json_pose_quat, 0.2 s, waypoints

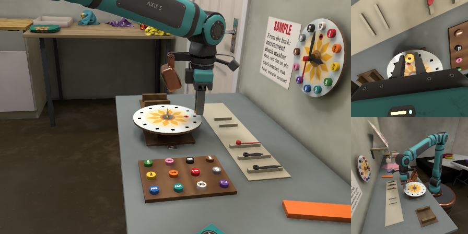R 619 221 82, 1 0 -100, -27 -96 0, 24. Base. Camera 288 -531 414, 30 86 -41, 95 -31 5
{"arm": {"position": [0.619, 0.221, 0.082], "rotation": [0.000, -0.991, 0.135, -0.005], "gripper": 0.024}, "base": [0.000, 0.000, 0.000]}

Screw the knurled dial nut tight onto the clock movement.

{"arm": {"position": [0.537, 0.245, 0.100], "rotation": [0.001, -0.994, -0.108, -0.003], "gripper": 0.016}}
